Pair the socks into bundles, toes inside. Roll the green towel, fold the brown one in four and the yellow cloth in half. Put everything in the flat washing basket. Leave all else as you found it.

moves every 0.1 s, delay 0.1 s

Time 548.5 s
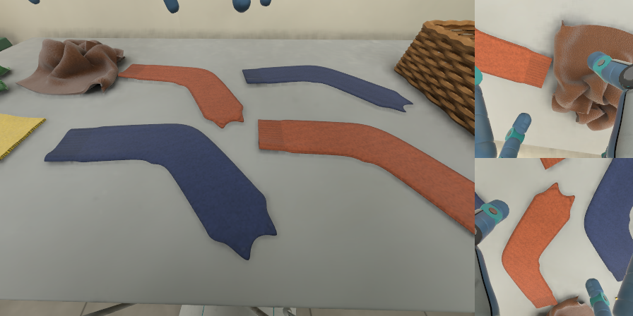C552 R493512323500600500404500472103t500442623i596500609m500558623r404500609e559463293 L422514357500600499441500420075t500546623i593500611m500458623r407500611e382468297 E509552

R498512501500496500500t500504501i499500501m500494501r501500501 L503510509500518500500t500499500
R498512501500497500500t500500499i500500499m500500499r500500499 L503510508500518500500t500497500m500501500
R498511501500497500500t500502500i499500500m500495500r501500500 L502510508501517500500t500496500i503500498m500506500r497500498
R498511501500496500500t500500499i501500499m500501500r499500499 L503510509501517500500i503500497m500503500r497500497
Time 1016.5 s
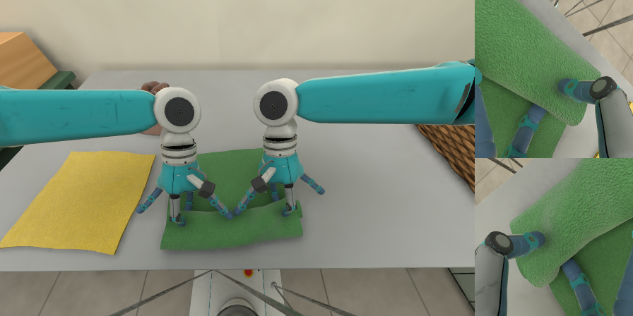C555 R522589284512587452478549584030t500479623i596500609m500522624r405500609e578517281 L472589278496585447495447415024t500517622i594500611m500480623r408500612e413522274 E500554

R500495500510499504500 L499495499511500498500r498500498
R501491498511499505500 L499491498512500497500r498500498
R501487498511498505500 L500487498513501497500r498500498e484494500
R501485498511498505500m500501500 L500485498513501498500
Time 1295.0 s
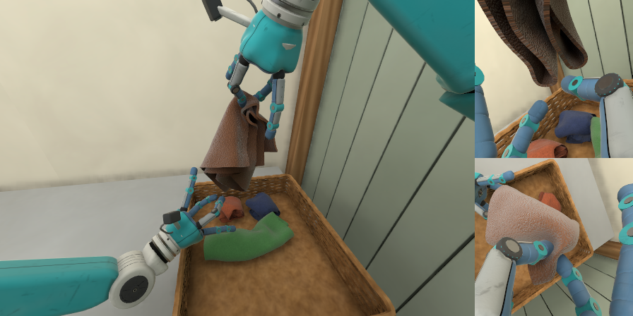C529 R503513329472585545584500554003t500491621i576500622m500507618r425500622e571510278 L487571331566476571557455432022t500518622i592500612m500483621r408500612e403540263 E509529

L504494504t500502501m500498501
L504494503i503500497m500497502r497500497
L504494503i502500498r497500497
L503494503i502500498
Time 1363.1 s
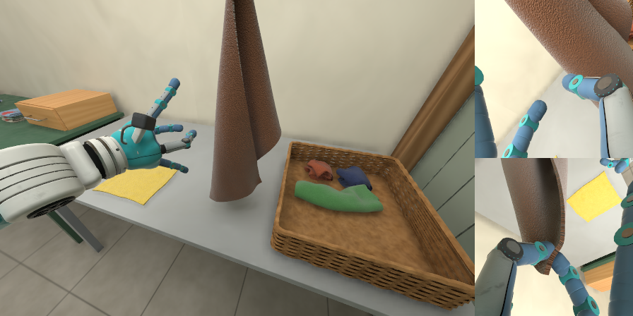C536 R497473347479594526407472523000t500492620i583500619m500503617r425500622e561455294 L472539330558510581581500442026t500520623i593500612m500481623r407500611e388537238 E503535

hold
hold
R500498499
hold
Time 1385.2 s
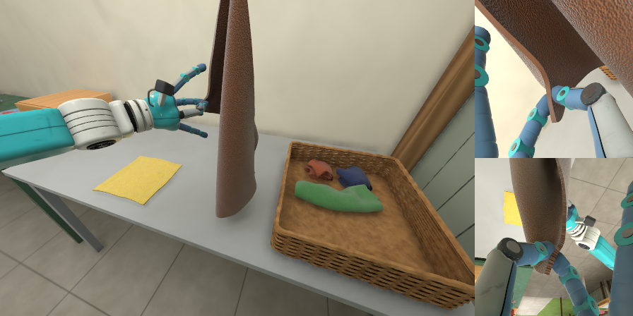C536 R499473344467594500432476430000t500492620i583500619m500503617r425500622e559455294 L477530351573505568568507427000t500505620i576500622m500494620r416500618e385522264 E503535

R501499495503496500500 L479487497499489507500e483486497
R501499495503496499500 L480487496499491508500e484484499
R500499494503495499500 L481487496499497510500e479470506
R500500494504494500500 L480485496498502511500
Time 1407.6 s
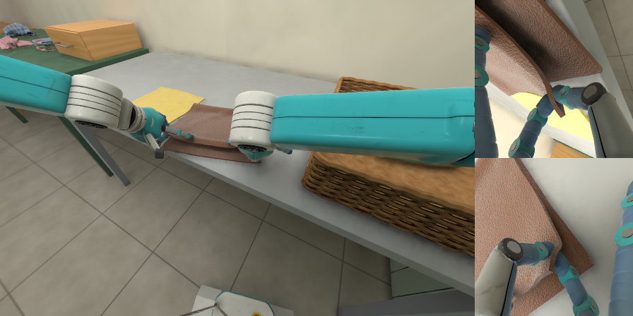C546 R511575335512577563482564426000t500492620i583500619m500502617r425500622e567514270 L448575349513576563483565425000t500506620i576500622m500495620r416500618e382498292 E513546

hold
R500499499
R500501497 L500501497
R500503496500500499500 L500504494
R500504495 L500505492
R501505495500500499500 L500504492
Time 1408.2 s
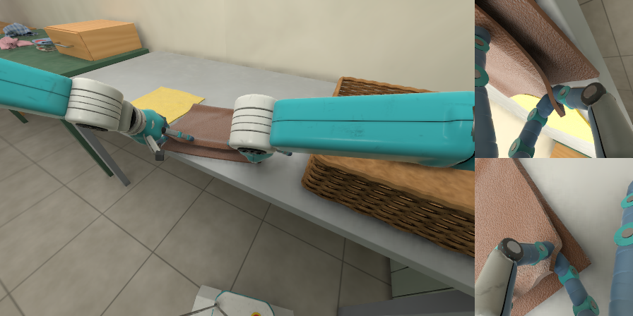C546 R511576334512577563483564425000t500492620i583500619m500502617r425500622e567515269 L448577348513576563483564425000t500506620i576500622m500495620r416500618e382500291 E513546

R501505495500501499500 L500504492e500502499
R500505495500501499500 L500505492
R500504495 L499504493
R501503496 L499503493
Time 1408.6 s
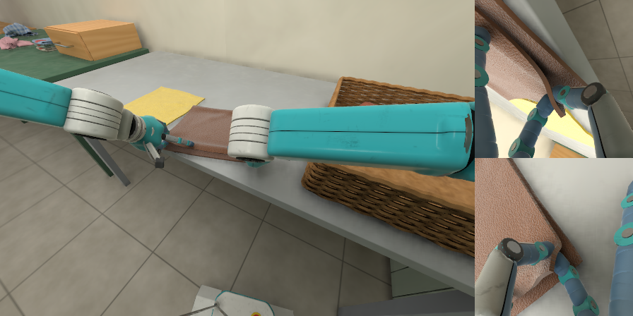C546 R511579333514576563483564425000t500492620i583500619m500502617r425500622e566516268 L448579345513576563483565425000t500506620i576500622m500495620r416500618e383501291 E513546

R501502496 L500502494
R501502496t500518487m500480484 L500502495t500483488m500525481
R501500498t500517488m500482486 Lt500486491m500521485
R500497501t500514491m500485490 L500498499t500488492m500519487
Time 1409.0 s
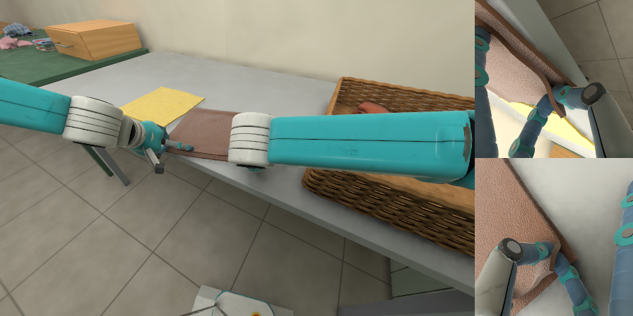C546 R512581331514577563483564425000t500492620i583500619m500502617r425500622e567517267 L448581343513576563484565425000t500506621i576500622m500495620r416500618e382502290 E513546

R500496502t500511494m500490494 L500497501t500491494i505500497m500514491r496500497
R501496502t500509495m500492496 L500497502t500500499i514500492m500502499r493500495
R501496502t500506496i504500497m500496498r495500498 L500496502t500506502i514500491m500493503r488500491
R500496501t500498500i507500495m500506503r486500492 L500496502t500508502i511500493m500490503
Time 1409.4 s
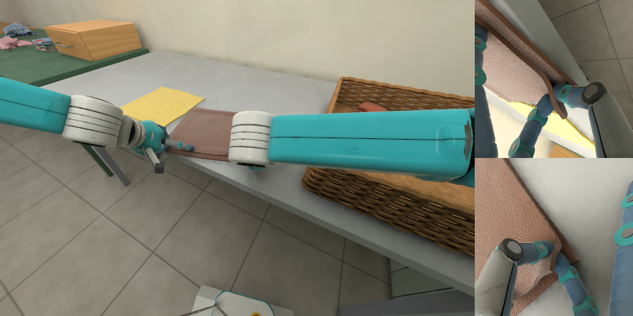C546 R512580332514576563483564425000t500491621i583500619m500502618r424500622e567516268 L448580343513576563484564425000t500508621i580500620m500494621r415500617e382502290 E513546

R499496499t500493501i512500491m500513505r484500491 L500496500t500508502i510500492m500489503
R499496498t500493501i510500492m500514505r486500491 L500496499t500505501m500493501r497500497
R499497498t500492502m500513504r490500493 L500497497t500506500m500496500r497500497
R499497497t500496501i505500496m500508502 L500497497t500506500m500497500r497500497
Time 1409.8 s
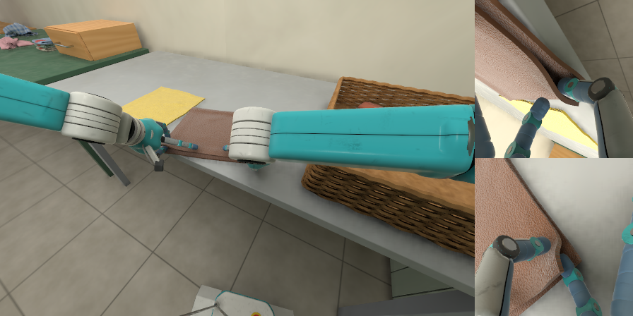C546 R512579332514576563483564425013t500485622i591500613m500512622r409500613e567516268 L448579344513576563483564425018t500515623i594500610m500484624r406500611e382501290 E513546

R499497494t500498500 L499497495m500498500r497500497
R499498491t500498500m500502500r498500498 L499498493m500498500
R498498490t500499500i501500499 L499498492t500499500r497500497
R497498490t500498500m500501500 L498498492t500499500
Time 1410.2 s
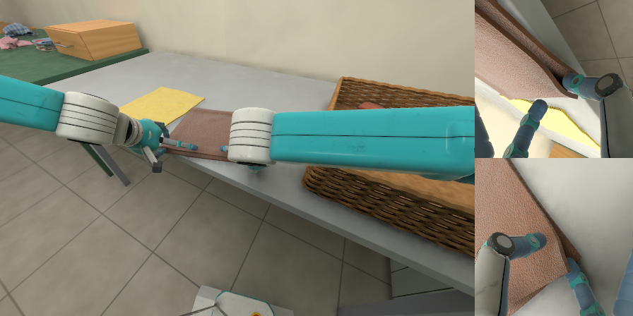C546 R511578329514577563483564425026t500480623i596500609m500519623r405500610e568517268 L448578341513576563483564425026t500521623i596500608m500481623r407500611e381501289 E513546

R497498490t500499500 L498498493m500499500
R498498491r497500497 L499498493
R499498494 L499498495
hold
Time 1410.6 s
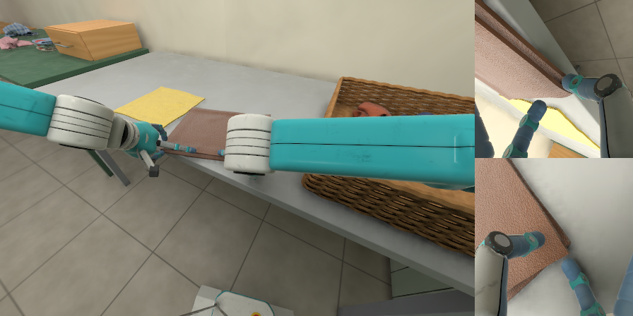C546 R510578326514576563483564426027t500479623i596500608m500520623r406500610e569517267 L447578338513576563483564425026t500520623i596500608m500480623r407500611e380501288 E513546

hold
hold
R500494497 L501491500498501501500t500504500m500496500
R499489494501500499500 L501484501496502501500
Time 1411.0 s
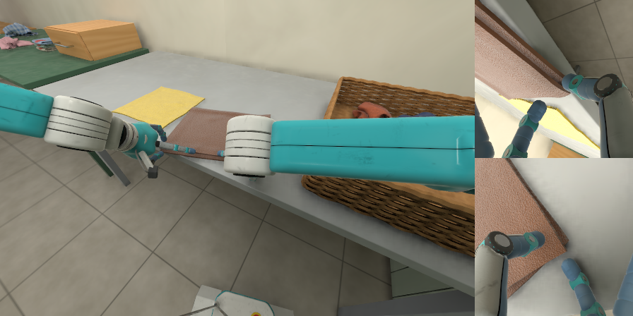C546 R510577325514576563483564425027t500479623i596500608m500520623r405500610e569517267 L447577338513577562483563425028t500521623i596500608m500480623r407500611e379500288 E513546

R499487493503500499500 L502482501495503502500t500508500m500492500e500480511
R499488493 L503483501494503502500t500503500m500496500
R499489493502500500500 L504484502494502502500t500508500m500491500
R499490493503500500500 L504487503494502502500t500503500m500496500
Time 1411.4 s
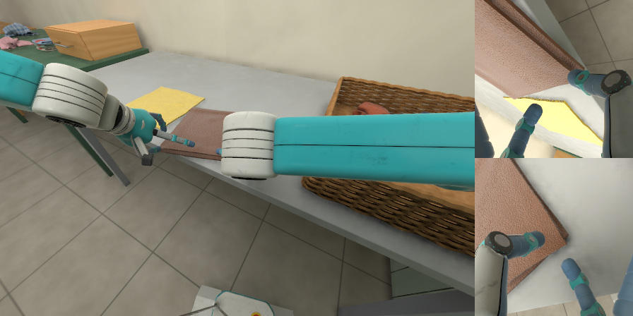C546 R510573322514575565484567427027t500479623i596500608m500520623r405500610e570517267 L448571339514582556478558421039t500527623i596500608m500474623r407500611e379494292 E513546

R499492492503500499500 L504490503494503502500t500509500m500490500
R499494491502500499500 L504493503495503502500t500503500m500497500
R499495490502500499500 L507495505494505503500t500509500m500491500
R499496490503500499500 L510497507493508504500t500503500m500497500
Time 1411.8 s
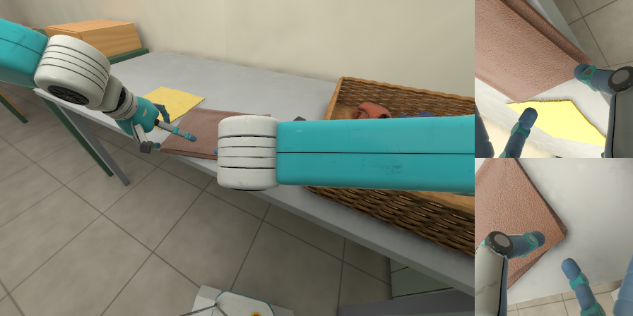C546 R510570319515572568484569430027t500479623i596500608m500520623r405500610e571517267 L450568340513587548473550418054t500534623i596500608m500466623r407500611e381489295 E513546

R500497490503501499500 L514498509492509505500t500509500m500490500
R500497489503501499500 L518499511492509505500t500503500m500497500
R499497488503500500500 L522498514493509505500t500510500m500490500
R500497487504500499500 L524497515493509505500t500503500m500496500
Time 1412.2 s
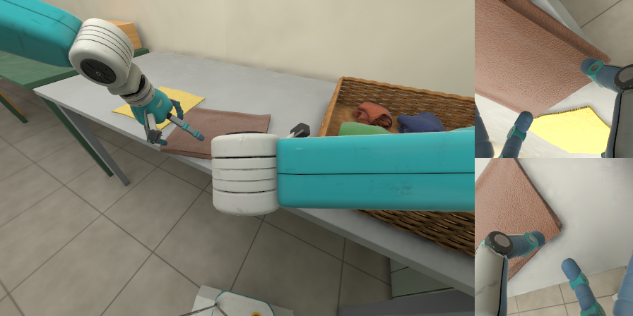C546 R509569315516569571485573433027t500479623i595500610m500520623r405500610e571518266 L457568344513592536459538417069t500541623i596500608m500459624r407500611e388485301 E513546

R500497487 L526497516492509505500t500509500m500490500
R499497487503500499500 L527498517492509505500t500503500m500496500
R499498487504500499500 L527499518493509505500t500509500m500490500
R500498486503501500500 L527498517493510504500t500504500m500496500
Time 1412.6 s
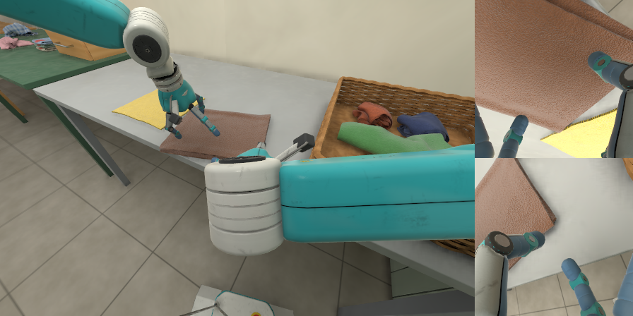C546 R510568309517564575486577437028t500479623i596500609m500520623r405500610e572520264 L469568353509597522444524421086t500550624i596500608m500450624r407500611e407485310 E513546

R499498486503501500500 L525497516493510504500t500509500m500491500
R499498486503500499500 L523498515493509505500t500504499m500496499
R499498486503500499500 L520499513493509505500t500509499m500491499
R499498487503500499500 L517498510492509505500t500503500m500497500
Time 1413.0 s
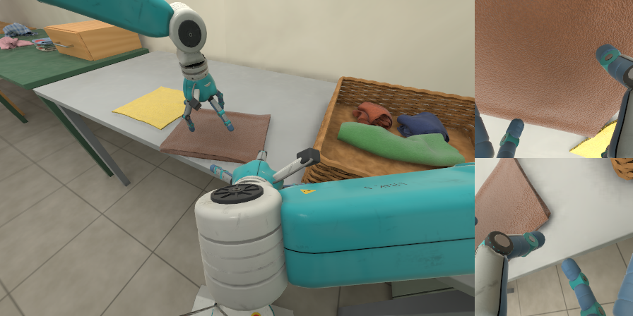C546 R509568303518561577486579441028t500479623i596500609m500520623r405500610e571522263 L480568359505599510432511428102t500558623i596500608m500443623r407500611e424487313 E513546

R499498487504501499500 L512498507492509505500t500509500m500491500
R498499486503500499500 L508498504494509504500m500493500
R498500486503499497500 L503500502497505503500
R498501486503498494500 L500503500499502501500
